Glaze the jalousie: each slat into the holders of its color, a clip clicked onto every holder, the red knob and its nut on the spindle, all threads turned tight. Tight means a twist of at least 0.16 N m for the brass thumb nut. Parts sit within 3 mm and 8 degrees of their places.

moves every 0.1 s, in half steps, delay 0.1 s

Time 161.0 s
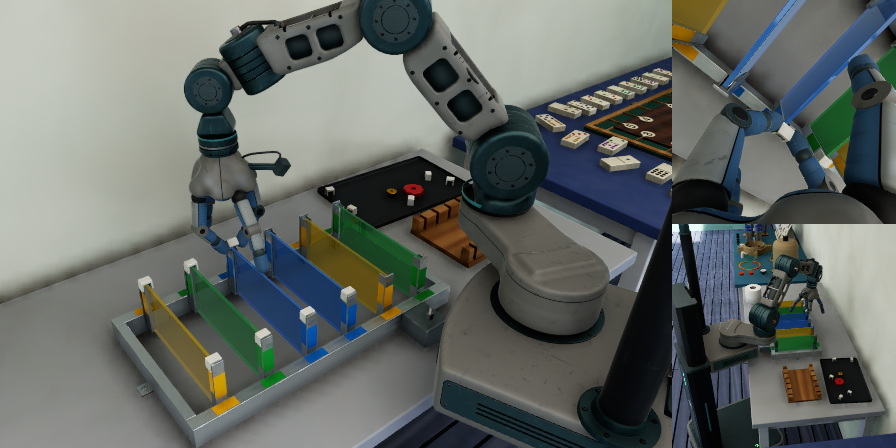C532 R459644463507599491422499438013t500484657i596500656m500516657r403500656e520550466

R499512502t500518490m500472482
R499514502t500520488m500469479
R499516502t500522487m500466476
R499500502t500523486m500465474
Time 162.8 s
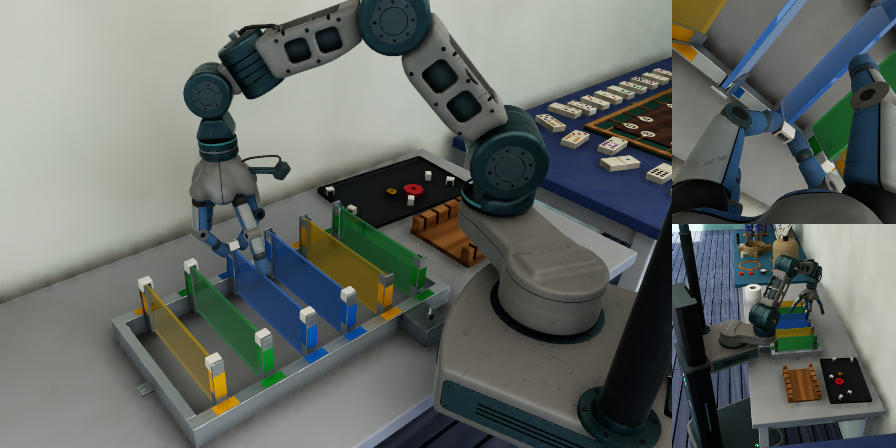C532 R459645463507599492422500438013t500484656i598500656m500517657r403500656e520550466

R501460503t500492500i511500494m500507500r489500494
R509458508500502500500t500492501i515500491m500507500r482500489
R519470519500508500500t500500501i516500490m500501501r481500488
R540478542502514501500i514500490r486500490
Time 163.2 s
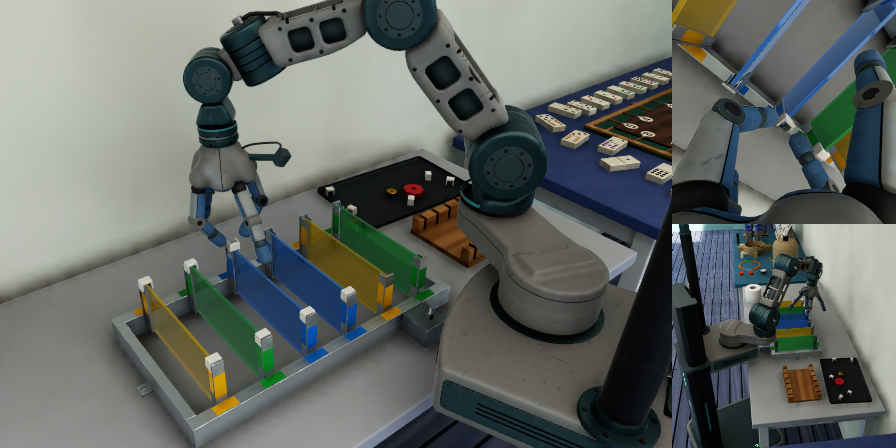C532 R460639464507599492421500438028t500476657i605500652m500523657r394500652e522548466

R561482560502520501500t500503500i512500491m500497500r489500491
R574488573502524501500i509500492
R578496578502524501500i506500495r495500496
R578502578502524501500
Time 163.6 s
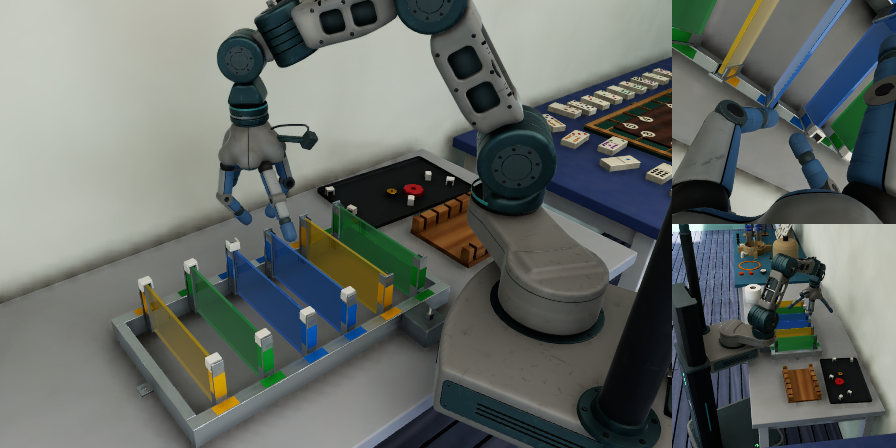C532 R471635475505600492413500450024t500479657i621500641m500522657r379500640e534543470

R580502579503524499500
R579502581503526499500
R577502580504526500500
R578506578504524500500
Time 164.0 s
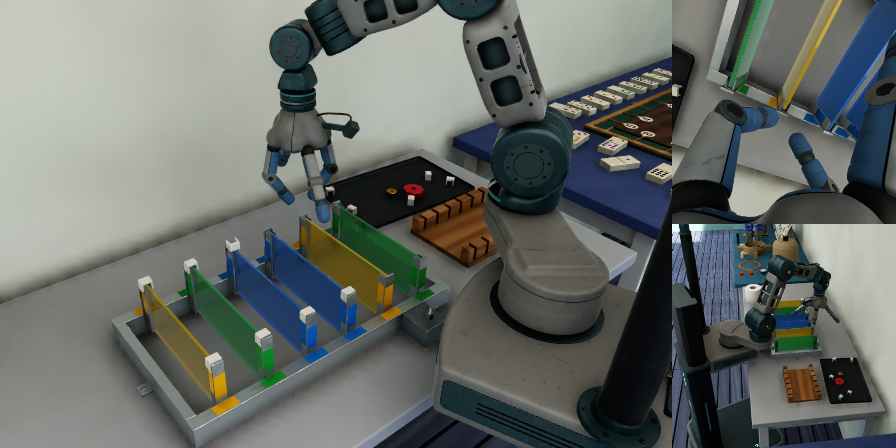C532 R488635492503600493406500466024t500479657i624500638m500521657r376500638e548539475

R578512578503524499500e551500520
R577520580503526499500e546506524
R577526577503526499500
R576530574503524499500
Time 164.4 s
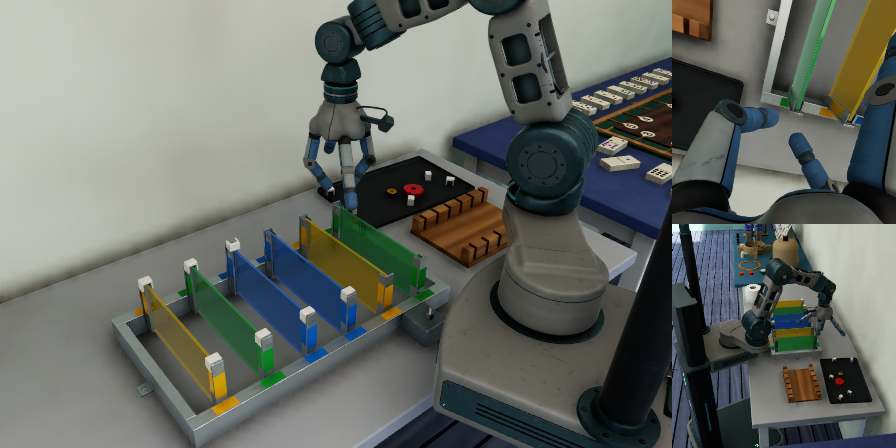C532 R505638509501600495401500485024t500479657i624500638m500521657r376500638e560539479

R573532575504524500500
R575534576504526500500
R575536576503526499500
R573538575503524499500
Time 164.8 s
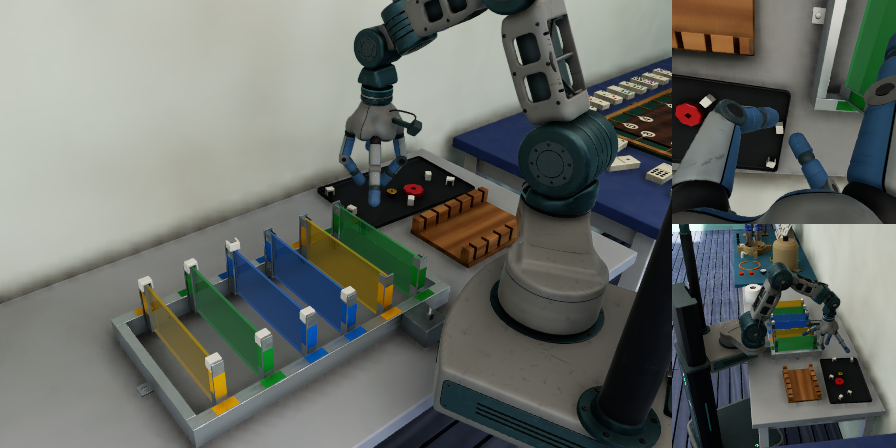C532 R522645525500600497400500503024t500479657i624500638m500521657r376500638e566541485

R572542574504524500500
R569544570506526499500
R563546561504524498500
R543542541503516499500
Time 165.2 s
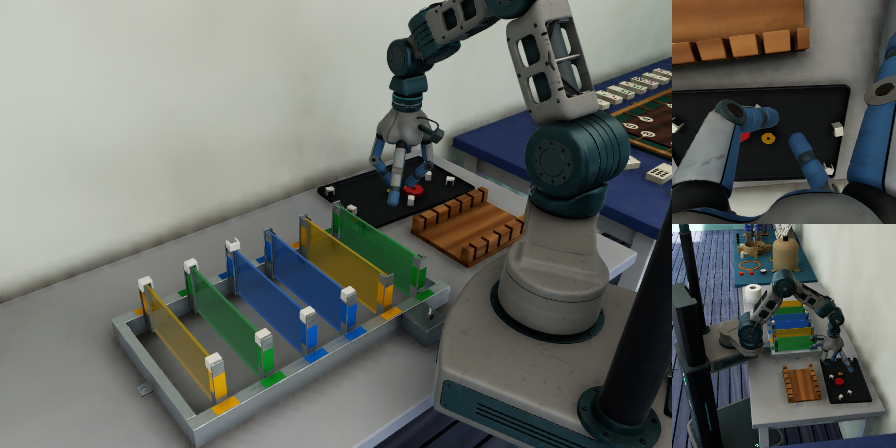C532 R537654540500600499402500521024t500479657i624500638m500521657r376500638e570545493

R523532524503510499500
R508518510
hold
hold
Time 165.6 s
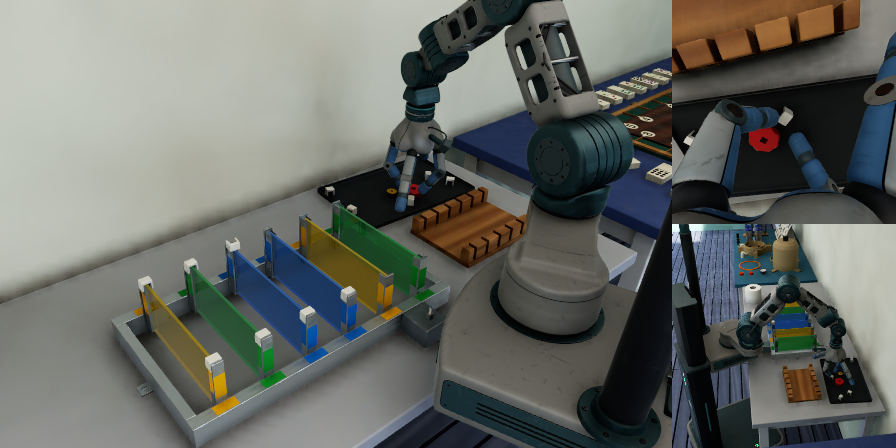C532 R544661546501600500405501530024t500479657i624500638m500521657r376500638e571548499

hold
hold
R499506497499502502500
R499514494
R499522494
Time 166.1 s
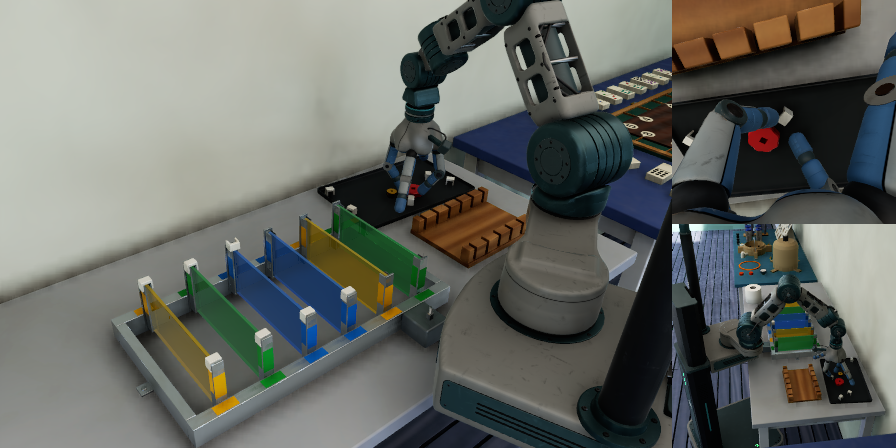C532 R544661546500600500405500530024t500479657i624500638m500521657r376500638e571549499

R499524497t500504500m500496500
R500522500
R500518500t500505500m500496500
Rt500505500m500495500
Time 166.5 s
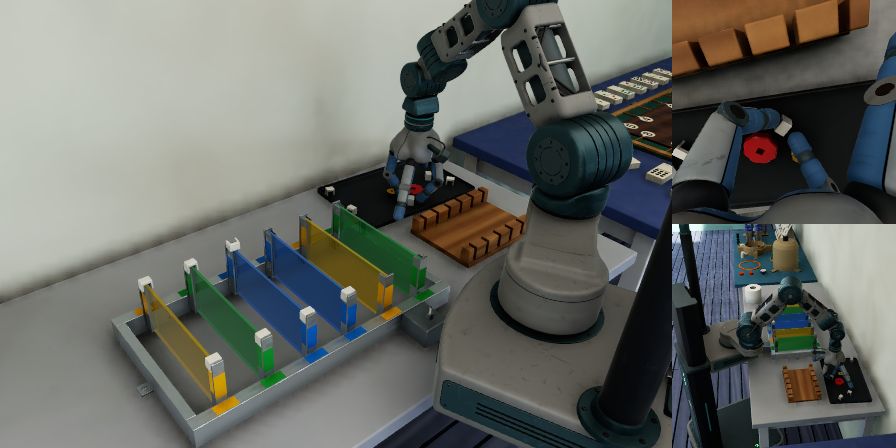C532 R544666546500600500405500531019t500481657i624500638m500519657r376500638e570550501

Rt500501500m500499500
R500500500t500503499i499500501m500494498r501500501
Rt500506497i496500503m500490495r504500503
Rt500509496i493500506m500486493r507500506
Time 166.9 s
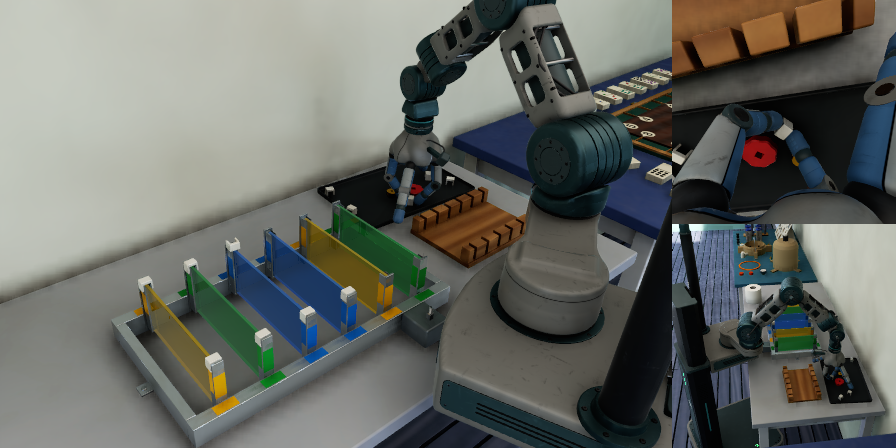C532 R544667546500600500405500531013t500484657i624500638m500516657r376500638e569551501

R500498500t500508496i493500506m500488494r507500506
R500488500t500508496i493500505r507500505
R497476498i493500505m500488494r507500505e511492486
R483468489i493500505r507500505
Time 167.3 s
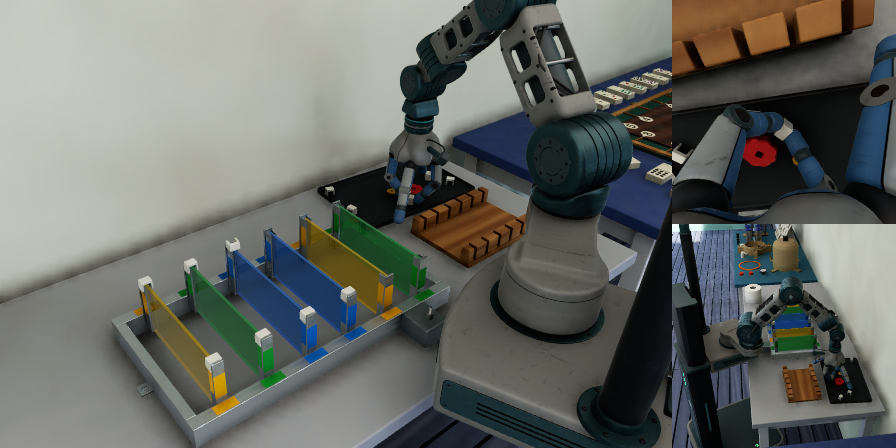C532 R544666546500600500405500531009t500486657i616500645m500514657r384500645e569551501

R465468480500502500500i493500505r507500505
R440480467i493500505r507500505
R426494460i493500504r507500504
R435512464
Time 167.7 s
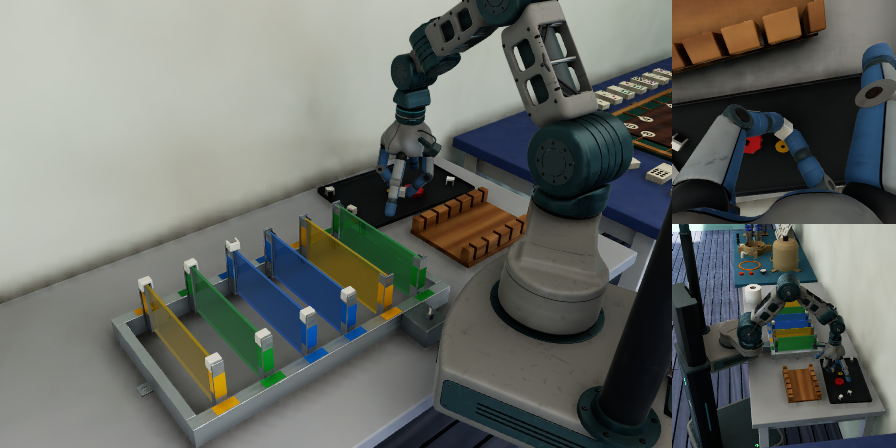C532 R536660542500600500405500532009t500486657i608500651m500514657r392500651e568548497

R454524476
R480530487i496500502r504500502
R493528496i496500502r504500502
R500518500
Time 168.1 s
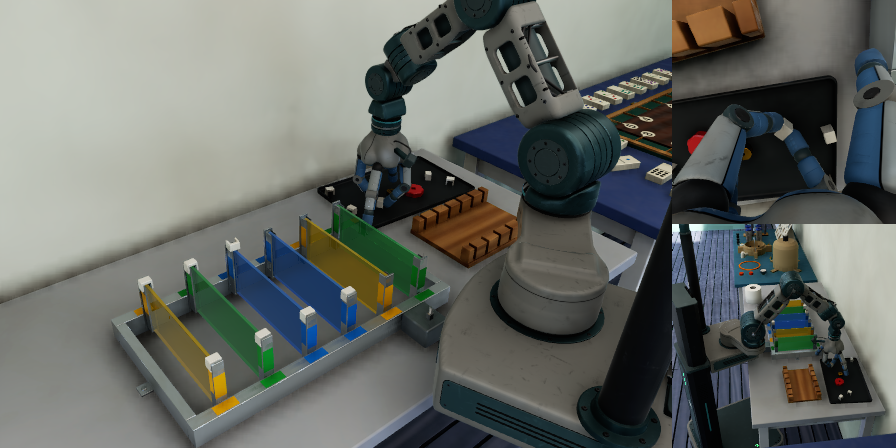C532 R526664536500600500405500531009t500486657i603500653m500514657r397500653e560549496

Ri497500501r503500501
hold
hold
R500502500t500504498m500494497
Rt500501500i501500500m500501500r499500500
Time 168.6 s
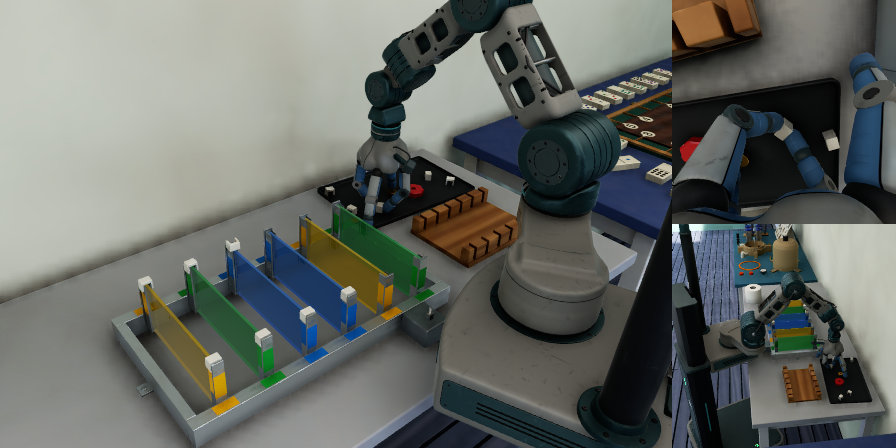C532 R526667536500600500405500531009t500486657i598500655m500514657r402500655e559551497

Rt500498500m500502500
Rt500496500m500504500
R500498500t500489500i507500496m500509500r493500496
R500492500t500490500i515500491m500509500r485500491
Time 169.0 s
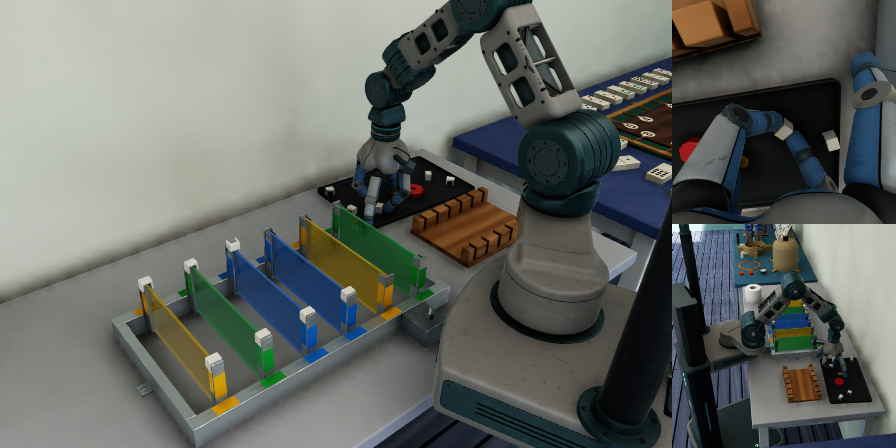C532 R526667536500600500405500531014t500484657i599500655m500517657r401500655e559551497

R500474500i519500488r485500491
R500460500i516500489r486500490
R501470498i507500495r488500491
Rt500500501i508500493r491500492
